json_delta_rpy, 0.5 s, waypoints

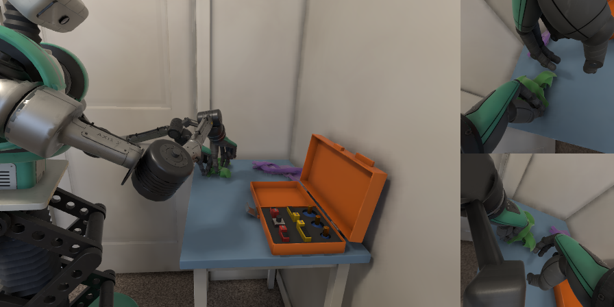R 554 102 836, 0 -1 -100, 74 67 -1, 45, tips 15 17 124, 24 77 125, 7 77 125, -10 41 66, -22 39 60. L 525 203 777, 4 0 -100, -98 -21 -4, 0, tips 13 -41 125, 24 -46 124, 6 -53 126, -10 -40 59, -21 -39 53. Base. Camera 242 -723 1175, 37 87 -31, 92 -38 3

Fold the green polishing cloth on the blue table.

{"right": {"position": {"x": 0.4, "y": 0.1, "z": -0.3}, "grip": 0.47, "thumb": {"thumb_x": 0.1, "thumb_y": -0.2, "thumb_z": 0.0}, "ring": {"ring_x": 0.0, "ring_y": 0.3, "ring_z": -0.2}, "little": {"little_x": 0.2, "little_y": 0.0, "little_z": 0.1}}, "left": {"position": {"x": 0.4, "y": 0.0, "z": 13.0}, "rotation": {"roll": 0.1, "pitch": 0.0, "yaw": -4.5}, "thumb": {"thumb_x": 2.4, "thumb_y": -14.4, "thumb_z": -4.6}, "index": {"index_x": -1.4, "index_y": 3.6, "index_z": -0.8}, "middle": {"middle_x": -0.5, "middle_y": 7.8, "middle_z": -3.6}, "ring": {"ring_x": -1.0, "ring_y": -1.2, "ring_z": -1.5}, "little": {"little_x": 0.3, "little_y": -1.0, "little_z": -1.2}}}
